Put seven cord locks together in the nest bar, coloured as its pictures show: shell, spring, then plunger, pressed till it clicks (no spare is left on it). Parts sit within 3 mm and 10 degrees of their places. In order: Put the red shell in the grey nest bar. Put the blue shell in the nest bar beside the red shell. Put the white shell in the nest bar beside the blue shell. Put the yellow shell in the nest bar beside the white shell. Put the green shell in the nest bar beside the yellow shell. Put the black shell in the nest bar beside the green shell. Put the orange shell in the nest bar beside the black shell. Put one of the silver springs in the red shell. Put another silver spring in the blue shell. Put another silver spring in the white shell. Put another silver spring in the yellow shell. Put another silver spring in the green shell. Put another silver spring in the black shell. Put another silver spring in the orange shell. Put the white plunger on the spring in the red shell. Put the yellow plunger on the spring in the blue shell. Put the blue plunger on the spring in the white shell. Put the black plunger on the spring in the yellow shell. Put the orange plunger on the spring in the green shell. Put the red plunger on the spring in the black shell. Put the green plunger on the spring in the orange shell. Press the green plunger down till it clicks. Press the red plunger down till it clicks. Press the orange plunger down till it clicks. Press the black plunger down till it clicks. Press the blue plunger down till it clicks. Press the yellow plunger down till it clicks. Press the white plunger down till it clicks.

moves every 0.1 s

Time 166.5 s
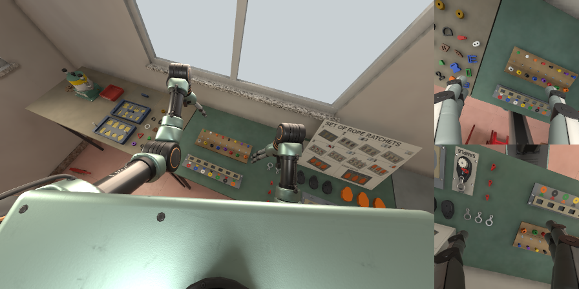C562 R563663313500600500400500506126t500425646i512574647m488574647e556630238 L468650372500600500600500494126t500575645i512426647m488426647e458608295

R500499499 L500499499
B500502504
B500505513
B501511527
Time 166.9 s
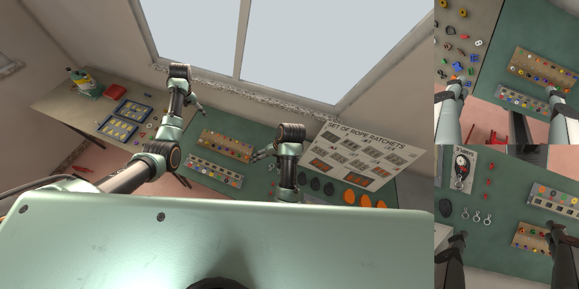C562 R562663313500600500400500506126t500425646i512574647m488574647e556630238 L468650372500600500600500494126t500575645i512426647m488426647e458608295

B501517541
B501523554
B501526562
B501529571
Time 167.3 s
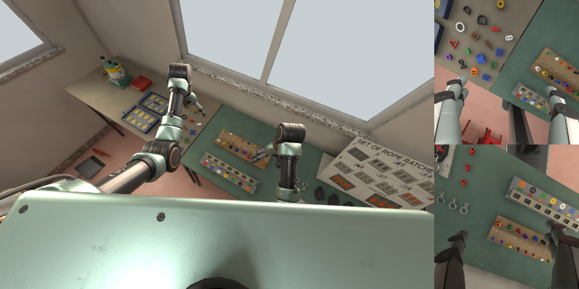C562 R562663313500600500400500506126t500425646i512574647m488574647e558630236 L468650372500600500600500494126t500575645i512426647m488426647e461608295

B500531576
B500532578
B500531577
B500530575
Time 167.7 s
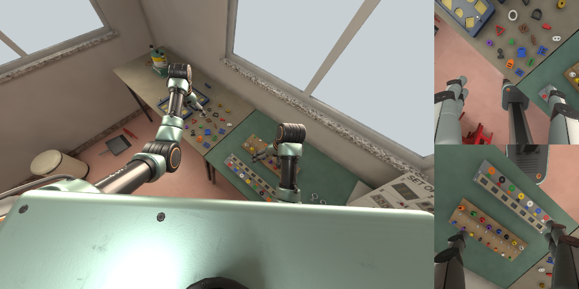C562 R563663313500600500400500506126t500425646i512574647m488574647e559630236 L468650372500600500600500494126t500575645i512426647m488426647e462608295

B500528571
B501526563
B501521553
B501516541
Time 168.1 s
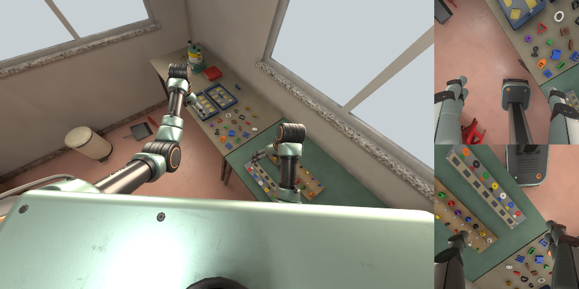C562 R563663313500600500400500506126t500425646i512574647m488574647e559630237 L468650372500600500600500494126t500575645i512426647m488426647e461608295

B500511527
B500505513
L503498498
hold
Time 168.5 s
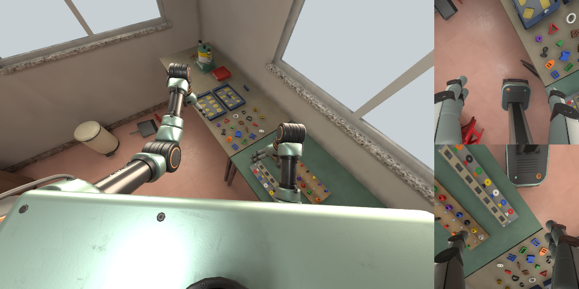C562 R563663313500600500400500506126t500425646i512574647m488574647e557630238 L468650372500600500600500494126t500575645i512426647m488426647e458608295

hold
hold
hold
hold
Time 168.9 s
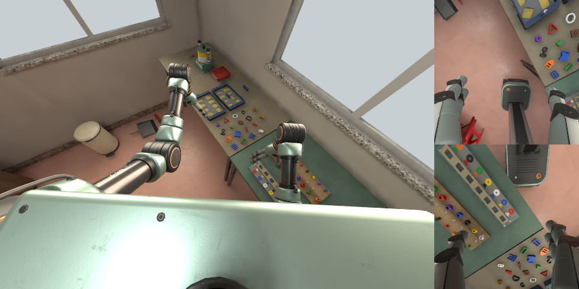C562 R563663313500600500400500506126t500425646i512574647m488574647e557630238 L468650372500600500600500494126t500575645i512426647m488426647e458608295

hold
hold
hold
R501499499500504500500t500507500i500494500m500494500
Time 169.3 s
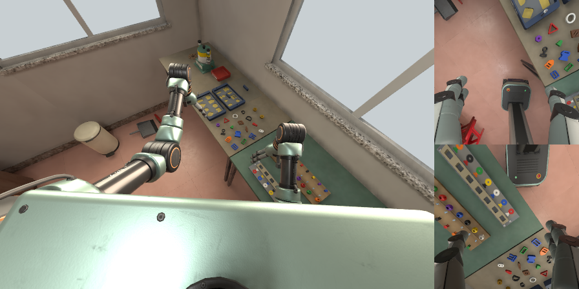C562 R563663313500600500400500506126t500425646i512574647m488574647e556630238 L468650372500600500600500494126t500575645i512426647m488426647e458608295

R502500498500508500500t500512500i500488500m500488500
R504500497500513500500t500511500i500489500m500489500
R506501497500517500500t500509499i500490499m500490499
R507501496500518501500t500507500i500489500m500489500
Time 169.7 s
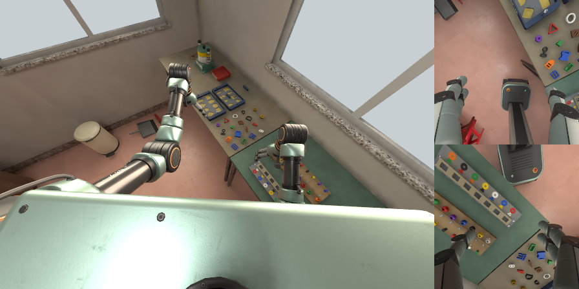C562 R564664313500600500403500523106t500438646i512561647m488561647e559631237 L468650372500600500600500494126t500575645i512426647m488426647e458608295

R509501495500518501500t500506500i500489500m500489500
R511501495501518500500t500506500i500488500m500488500
R513502494501519500500t500506500i500489500m500489500
R514503493500518500500t500507500i500489500m500489500
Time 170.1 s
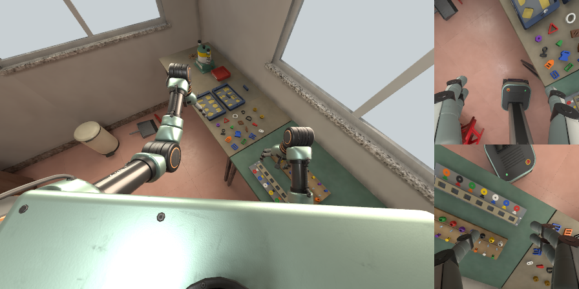C562 R570665311499600501414499551083t500446646i512546647m488546647e567630235 L468650372500600500600500494126t500575645i512426647m488426647e458608295

R516503493500518500500t500508500i500488500m500488500
R517504493500518501500t500509500i500488500m500488500
R518504492500519501500t500509500i500488500m500488500
R518503492500519500500t500509500i500488500m500488500
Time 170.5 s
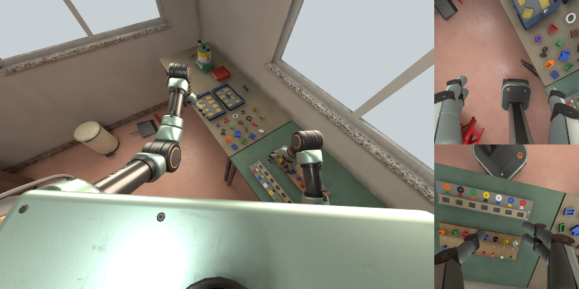C562 R577667308499600500431499572059t500456646i512533647m488533647e579628231 L468650372500600500600500494126t500575645i512426647m488426647e458608295

R518503492501519500500t500509500i500488500m500488500
R517503493501518500500t500511500i500494500m500494500
R518504492500519500500t500512500i500494500m500494500
R518504492500519500500t500512500
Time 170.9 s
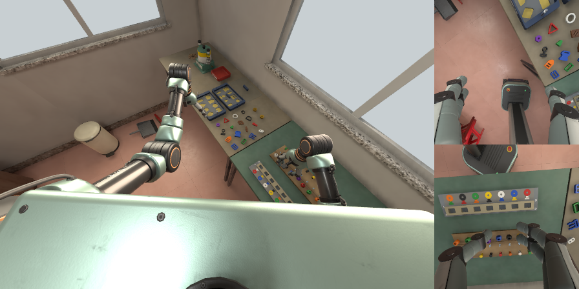C562 R584668305499600501452499588038t500469646i512524647m488524647e590624227 L468650372500600500600500494126t500575645i512426647m488426647e458608295

R517504493500518500500t500505499i500495499m500495499
R517504493501518500500t500519494i500484495m500484495
R517504492501518500500t500504499i500497499m500497499
R517504492501518500500t500517494i500489496m500489496
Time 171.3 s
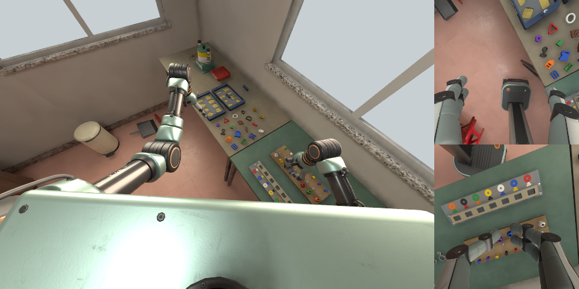C562 R592671302500600502477498597016t500481643i512514644m488514644e601618222 L468650372500600500600500494126t500575645i512426647m488426647e458608295

R517505492500519500500t500496502i500508502m500508502
R517505492500519500500t500496502
R516505493501518500500i500509503m500509503
R516505493501518500500
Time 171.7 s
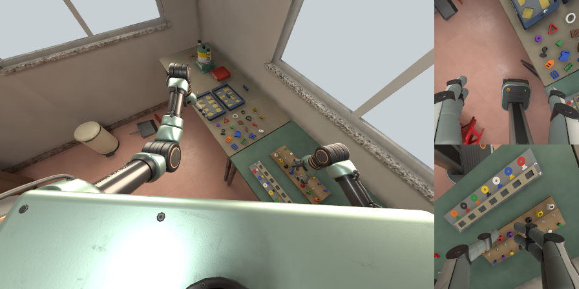C562 R599673299500600503503497600025t500479645i512521646m488521646e610612219 L468650372500600500600500494126t500575645i512426647m488426647e457608295

R517505493500518500500
R517505492500519500500
R517506492501519500500
R516506492501518500500
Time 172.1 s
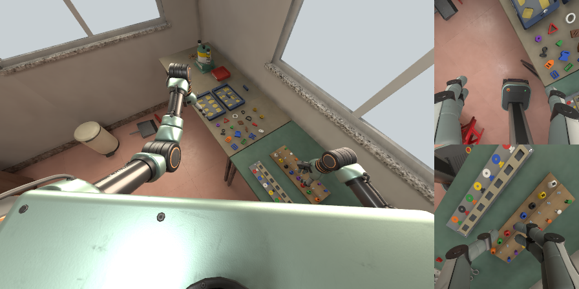C562 R606676297501600503530497595026t500478645i512521647m488521647e617605217 L468650372500600500600500494126t500575645i512426647m488426647e457608295

R516506493500518500500
R515507493500518500500
R515508493500518500500
R514508493500518499500
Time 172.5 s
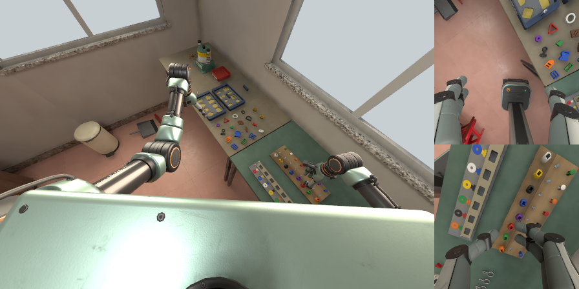C562 R612679294501600503551497586026t500478645i512521647m488521647e621600216 L468650372500600500600500494126t500575645i512426647m488426647e457608295

R512508494501518499500
R510507495501518499500
R509507495500519500500
R507506497500519500500
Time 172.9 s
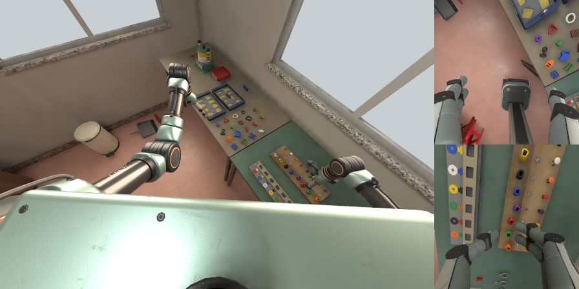C562 R617683292503600502575496567026t500478645i512521647m488521647e622598216 L468650372500600500600500494126t500575645i512426647m488426647e457608295

R505506497500519500500
R504506497500518499500
R503505498500518499500
R501504498501518499500
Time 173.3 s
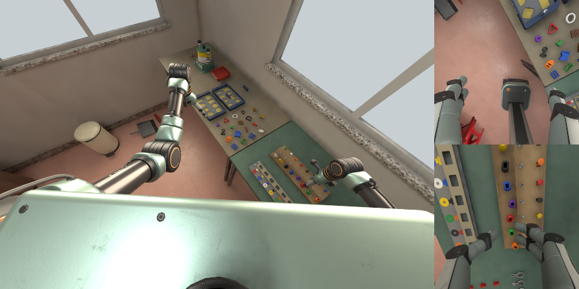C562 R619686292504600502588496548026t500478645i512521647m488521647e620600216 L468650372500600500600500494126t500575645i512426647m488426647e457608295

R500503499501518500500
R500503498500519500500
R500502499500519500500
R499501499500519499500
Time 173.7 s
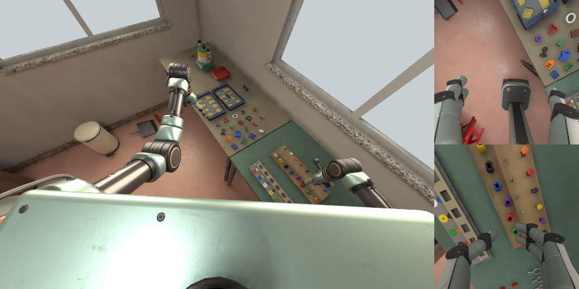C562 R620687292504600501598496519026t500478645i512521647m488521647e619602216 L468650372500600500600500494126t500575645i512426647m488426647e457608295

R499500499500518499500
R499500499500514499500
R500500499500510500500
R499499499500506500500
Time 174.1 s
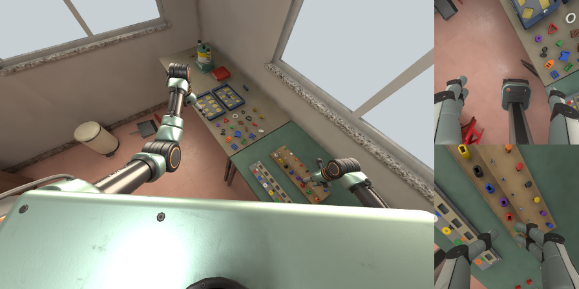C562 R620688292505600500600495500026t500478645i512521647m488521647e618603216 L468650372500600500600500494126t500575645i512426647m488426647e457608295

hold
hold
R499499499
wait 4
R498498498
hold
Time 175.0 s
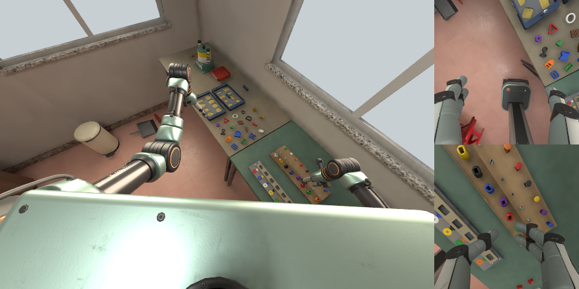C562 R620688291505600500600495500026t500478645i512521647m488521647e618603216 L468650372500600500600500494126t500575645i512426647m488426647e457608295

hold
R499498499
hold
R500499499
R503500501
R507502502
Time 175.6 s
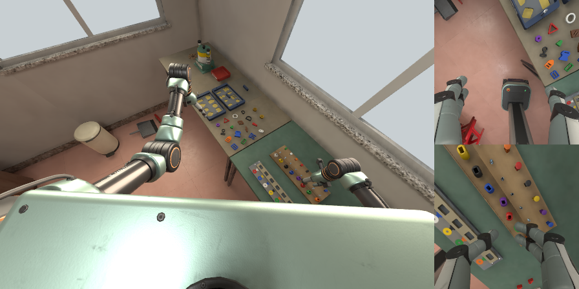C562 R620688292505600500600495499026t500478645i512521647m488521647e618603216 L468650372500600500600500494126t500575645i512426647m488426647e457608295

R507511502501499500500
R504521501
R501524501500498500500
R500523500
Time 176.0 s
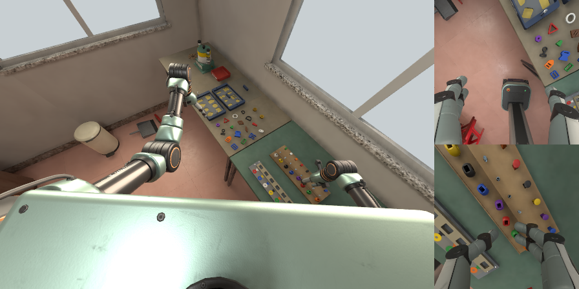C562 R622695292505600500600495501026t500478645i512521647m488521647e613608218 L468650372500600500600500494126t500575645i512426647m488426647e457608295

R499517499
R499511499
R499505499
R499502499
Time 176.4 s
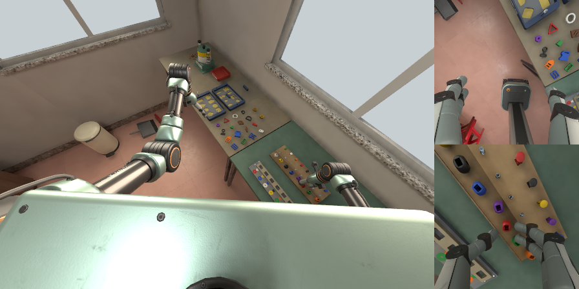C562 R623701293505600500600495502026t500478645i512521647m488521647e609612219 L468650372500600500600500494126t500575645i512426647m488426647e457608295

hold
hold
hold
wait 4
R500504499
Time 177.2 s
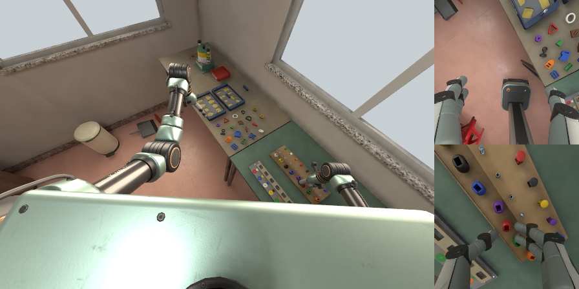C562 R623701293505600500600495502026t500478645i512521647m488521647e609612219 L468650372500600500600500494126t500575645i512426647m488426647e457608295

R501508499
R500511500500501500500
R500512500
R499509499
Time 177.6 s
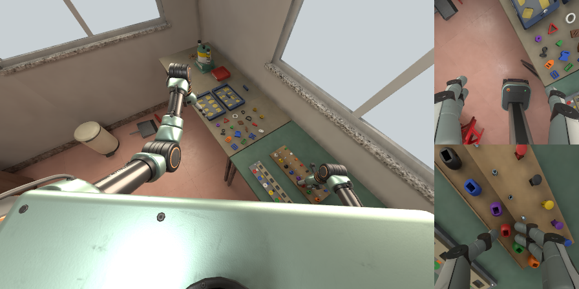C562 R623706293505600500600495501026t500478645i512521647m488521647e606615221 L468650372500600500600500494126t500575645i512426647m488426647e457608295

R499504499
hold
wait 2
Rt500504501i500495500m500495500
hold
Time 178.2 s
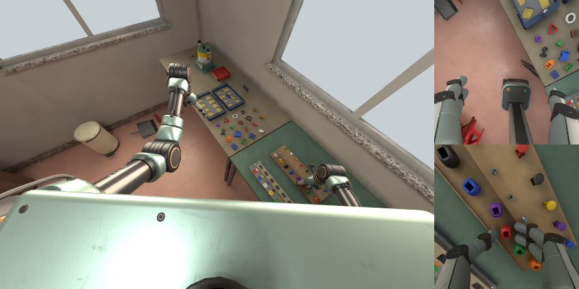C562 R623707293505600500600495501025t500478645i512521647m488521647e606615222 L468650372500600500600500494126t500575645i512426647m488426647e457608295

Rt500504500i500495500m500495500
R499499499t500506500i500495500m500495500
Rt500504499i500498499m500498499
Rt500507498i500495499m500495499
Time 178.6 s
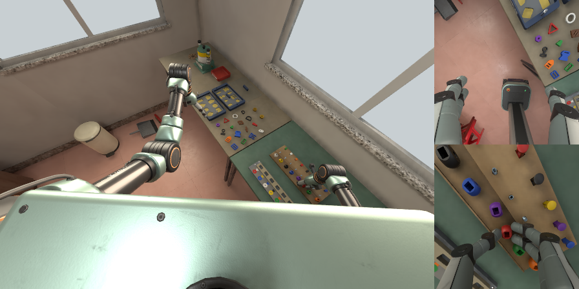C562 R623707293505600500600495501014t500484646i512515647m488515647e606615222 L468650372500600500600500494126t500575645i512426647m488426647e457608295

Rt500502499i500498499m500498499
Rt500504499i500496499m500496499
Rt500505498i500495498m500495498
hold
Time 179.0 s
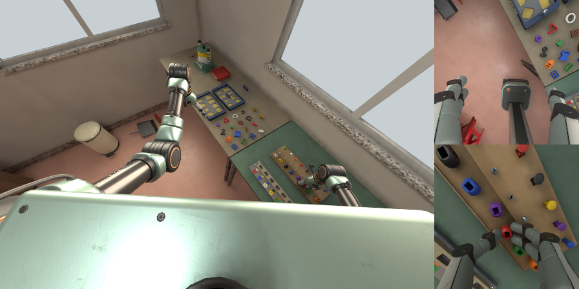C562 R623707293505600500600495501012t500485645i512515646m488514646e606615222 L468650372500600500600500494126t500575645i512426647m488426647e457608295

R499495499
R499488499i500496499m500496499
R495482501501499500500
R487480505500497500500
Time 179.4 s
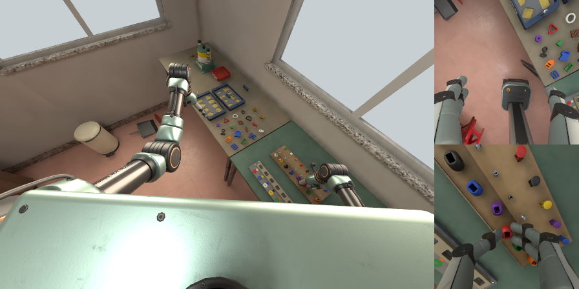C562 R622704293505600500600495501012t500485645i512514646m488514646e608614220 L468650372500600500600500494126t500575645i512426647m488426647e457608295

R475484511500493500500
R461490518500489500500
R453496522500486499500
R450498524500485499500
